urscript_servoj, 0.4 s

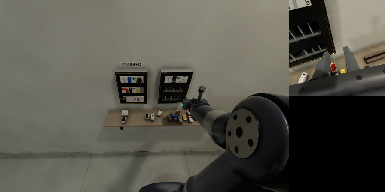R joints 17 9 117 -16 -9 5, 519 -128 1017, 86 -21 -46, -16 -98 15, 31. Torso joints 423. Base. Camera 25 152 1459, 77 -1 -64, -2 -100 0
servoj([0.2913, 0.1502, 2.0490, -0.2776, -0.1529, 0.0839])
rq_move(183)
set_torso([0.423])
set_base([0.000, 0.000, 0.0000])

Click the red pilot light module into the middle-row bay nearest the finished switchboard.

servoj([0.2979, 0.1921, 1.9701, 0.0035, 0.0852, -0.2283])
